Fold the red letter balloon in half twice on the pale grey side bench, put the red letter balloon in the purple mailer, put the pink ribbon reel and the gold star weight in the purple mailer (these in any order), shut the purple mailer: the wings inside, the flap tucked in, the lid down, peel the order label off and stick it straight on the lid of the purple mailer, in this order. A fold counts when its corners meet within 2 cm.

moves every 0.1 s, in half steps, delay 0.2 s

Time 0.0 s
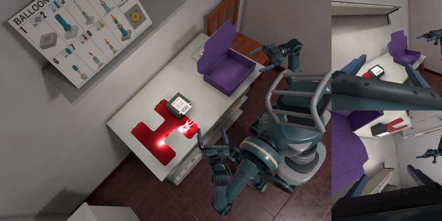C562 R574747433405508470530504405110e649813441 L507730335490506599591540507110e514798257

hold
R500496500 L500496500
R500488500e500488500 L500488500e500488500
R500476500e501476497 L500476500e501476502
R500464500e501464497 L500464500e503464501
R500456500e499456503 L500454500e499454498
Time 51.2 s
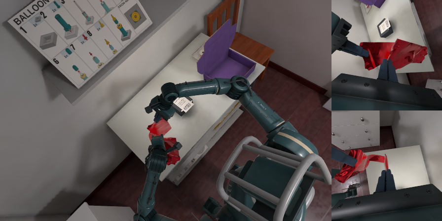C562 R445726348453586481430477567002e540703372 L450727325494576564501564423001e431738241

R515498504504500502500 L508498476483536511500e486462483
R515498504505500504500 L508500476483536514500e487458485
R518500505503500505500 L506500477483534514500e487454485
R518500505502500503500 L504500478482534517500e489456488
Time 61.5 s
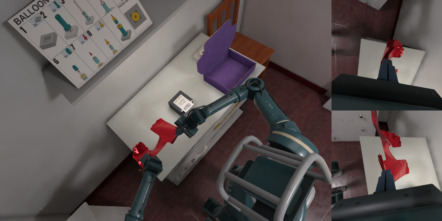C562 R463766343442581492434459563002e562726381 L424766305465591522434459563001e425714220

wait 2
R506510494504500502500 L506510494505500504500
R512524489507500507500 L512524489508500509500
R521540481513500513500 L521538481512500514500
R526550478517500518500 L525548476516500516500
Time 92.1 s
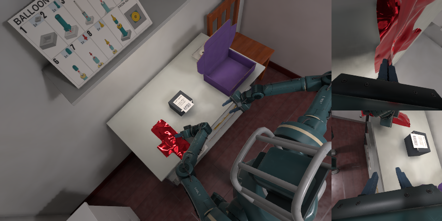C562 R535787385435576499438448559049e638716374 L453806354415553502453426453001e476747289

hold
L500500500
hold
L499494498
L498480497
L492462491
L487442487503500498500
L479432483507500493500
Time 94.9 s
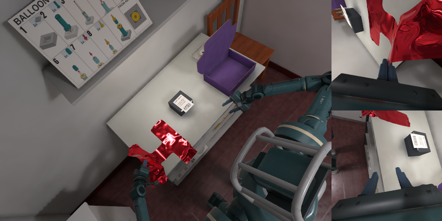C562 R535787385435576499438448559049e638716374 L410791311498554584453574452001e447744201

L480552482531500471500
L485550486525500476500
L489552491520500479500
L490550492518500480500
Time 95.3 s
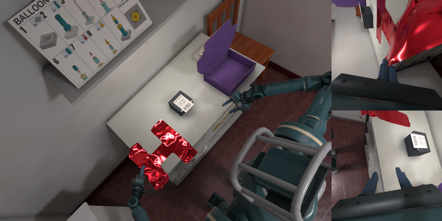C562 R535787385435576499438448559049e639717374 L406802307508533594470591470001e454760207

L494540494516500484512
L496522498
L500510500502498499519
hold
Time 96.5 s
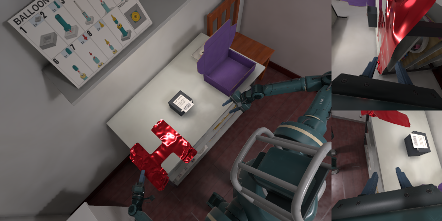C562 R535787385435576499438448559049e639717374 L403811298510523597480596480049e457766213

L475450485478514539489
L477446506474518547500
L484456523472520551486
L489466541472520551500
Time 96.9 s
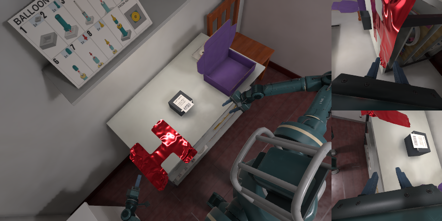C562 R535787385435576499438448559049e639717374 L399802294511539591455584469036e453757205

L494478555472520551481
L495482564472520551500
L494488569472520551487
L493498575473518550500
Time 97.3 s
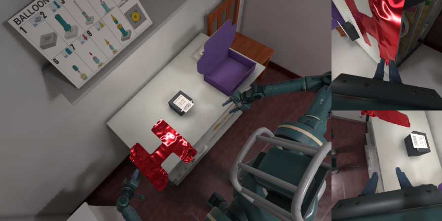C562 R535787385435576499438448559049e639717374 L397797305505561579423553464006e447750210

L490510582473518550500
L485522592472520551500
L483526586473518545500
L487522569479512536500
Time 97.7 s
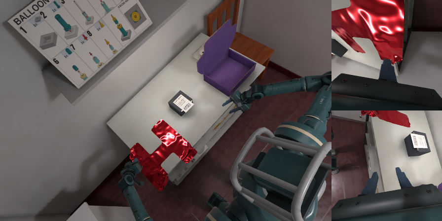C562 R535787385435576499438448559049e639717374 L394798322490576565406514469000e443748226

L491514544485508525500
L498508518493504512500
hold
hold
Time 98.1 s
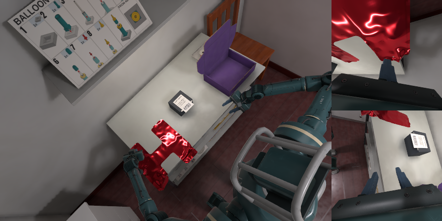C562 R535787385435576499438448559049e639717374 L392801333480580557403493476000e443747239

hold
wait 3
L499502498
hold
hold
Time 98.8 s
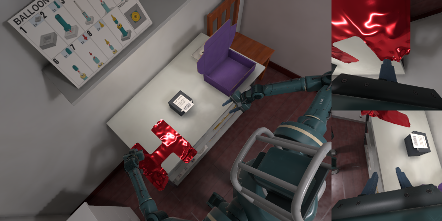C562 R535787385435576499438448559049e639717374 L392802332480580557403493475000e443747238

hold
L501516504
L500532510
L500536510501500497500
L499530506
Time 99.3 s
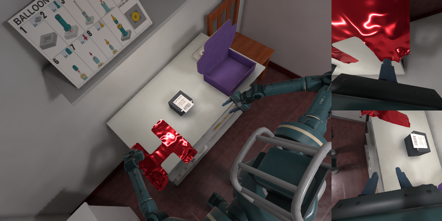C562 R535787385435576499438448559049e639717374 L392804333480580557403493475000e444749240

L499526503
L501524502
L509516506
L519512511
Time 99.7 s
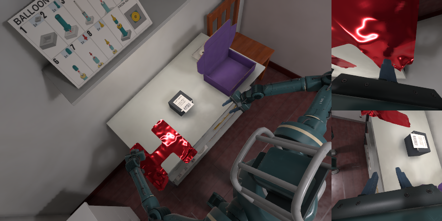C562 R535787385435576499438448559049e639717374 L392810334481580557403494475000e445751243

L525512515
L526512516
L526512516
L523512516499500498510
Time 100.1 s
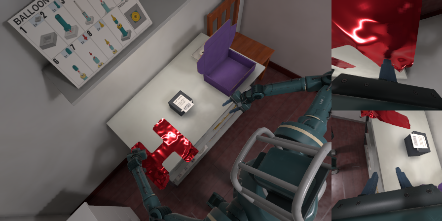C562 R535787385435576499438448559049e639717374 L395810337480579558403494475000e446751244

L513512508497500499509
L503512501497500499512
L496512498
L493512497499500498513
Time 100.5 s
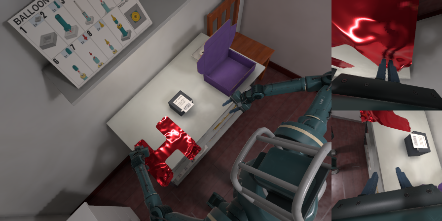C562 R535787385435576499438448559049e639717374 L397810339480579557403493475010e446752245

L492512496
L491512494497500499519
L494512494
L495512496498502497509
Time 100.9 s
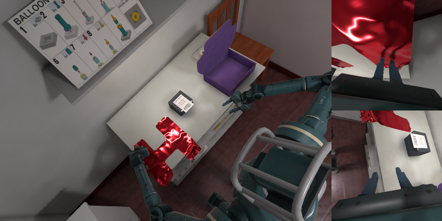C562 R535787385435576499438448559049e639717374 L396810339480579558404494474024e446751246

L492512496
L492512496497500499508
L489512495
L492512496497500499508
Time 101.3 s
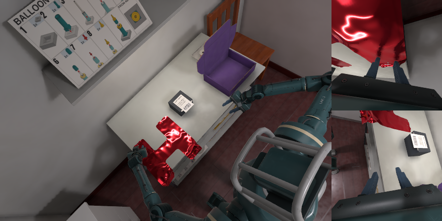C562 R535787385435576499438448559049e639717374 L394810339481579558403496475041e446751247

L489512495
L492512496499500498507
L491512494
L492512496497500499508
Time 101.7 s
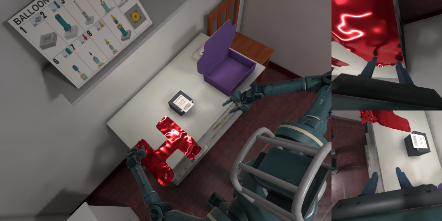C562 R535787385435576499438448559049e639717374 L392810338482579558403496475057e446751248

L489512495
L493512497
L495512496497500499500
hold
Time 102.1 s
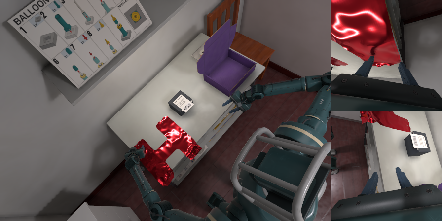C562 R535787385435576499438448559049e639717374 L391810338483579559403497475068e447750249

hold
hold
R487502492498498497496 L499500496497500502497
R474504479497498492489 L501486494496500505504
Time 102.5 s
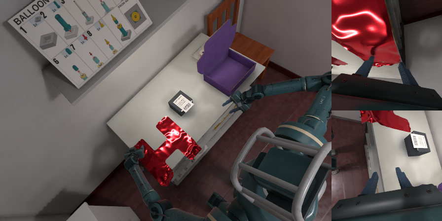C562 R535787385435576499438448559049e639717374 L390810338483579559403498475068e447750250

R463504470497496488500 L503464493496496505500e483482471
R455504463497496485491 L510452490496490501488
R449506457496496483500e437524535 L520462479493474490500
R444506453496496483491e428520537 L531480467491458480484
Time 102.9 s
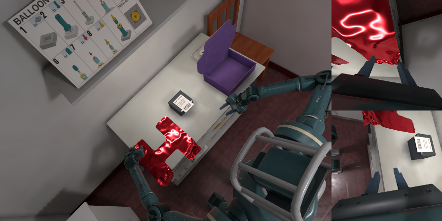C562 R528788379442581495433455558030e631721378 L391804336479581556404495472054e444747244

R444506453495496482500 L536490461490448475500
R443508452495494482492 L540490459489446473483
R441510455495494482500 L540490459488446472500
R440510458496494483496 L538490460488444472484
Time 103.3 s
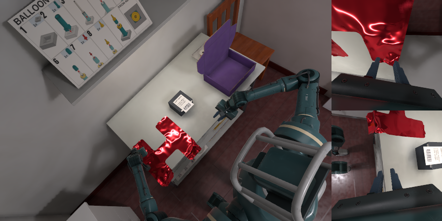C562 R516789369453588490425466557013e614725385 L399800329476587542420506441029e442746237

R440512461494496485500 L540492459486444473500
R440514461494496485500 L541494458488444472493
R438516462495496482500 L542498459488444472500
R438518465496494483500 L542502459488444472500
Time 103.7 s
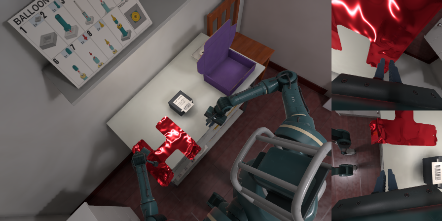C562 R503792360464592485420478556008e594730388 L407798320480595525452513413008e442746235

R436520466496494483500 L545506460488444472500e501504494
R437522470496496483503e404506483 L544508461488444472500e500504493
R437522470494496485503 L544510461486444473500
R438522472495496486489 L544510461488446475492
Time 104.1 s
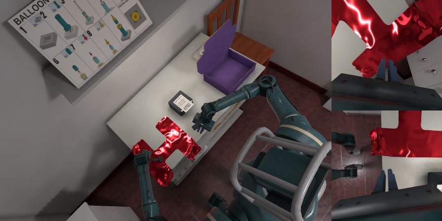C562 R490796353477596481416490553011e573733385 L417799312492599512494511401008e442747233

R439520471495496486500 L545510460489444473500
R446518474497496488500 L543508464489446473500
R457514479498496489500 L536506471490456478500
R467512484499498491500 L527504479492468484500
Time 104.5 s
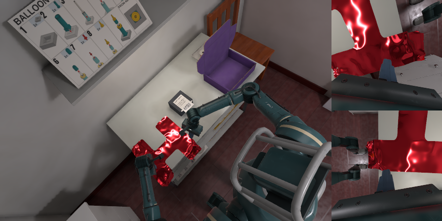C562 R477801347488597477414501550000e556735378 L426801304508600504534501406000e443750230

R480506492 L514502488496482491500
hold
hold
hold
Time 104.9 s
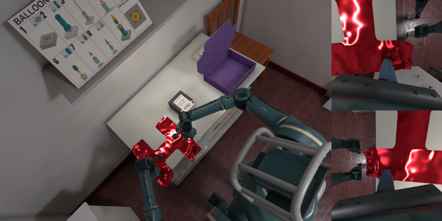C562 R473802345493597477413505549000e549736374 L430802301515599502548494412000e444751229

hold
R508496504501500502500 L498508508501500502500
R516492509502500506510 L497516514504500502500
R521490513503502508507 L494526523505500504500
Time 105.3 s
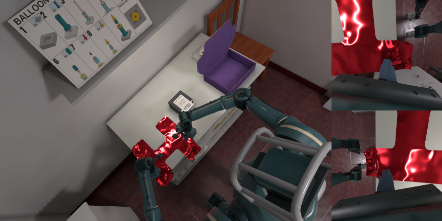C562 R473802345492597477413504549000e550736374 L429802301514599502548495412000e444751229

R523490513503502508507 L493530529507500503500
R529488514504502509500 L495532525
R537484519505502511506e553484529 L497530517503500501500
R542480520503502512500 L498528508
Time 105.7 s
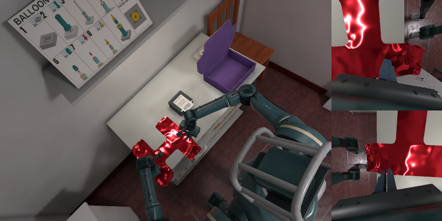C562 R478799348485597480414498550006e558735379 L428808307513599506548499412000e446754233

R542480520505502514504 L498526504501500502500
R542482520506502513500 L489516495
R541486521506502513504 L481516486
R537486523505502514500 L475516481
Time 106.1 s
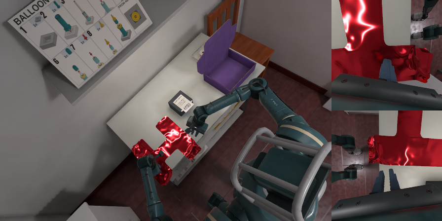C562 R488795352475596484415487552014e571732385 L427811308512599507548500412000e447754234

R539486522505502514503 L475516478
R539488522506502513500 L475516478
R538492520507502514504 L477514480
R539494522506504515500 L482502483
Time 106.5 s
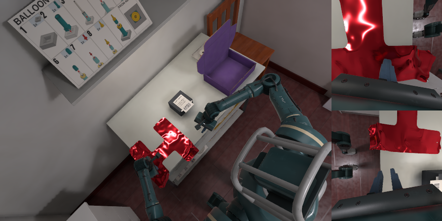C562 R496792357465593488418476552021e585730388 L423811305512599507548501412000e446754232

R541494521506504515503 L489488488
R538494520506502515500 L493464493503502501500
R541498521506502515504 L489444491509504503513e486476473
R541498521506502515500 L473450482524510510500e490478439
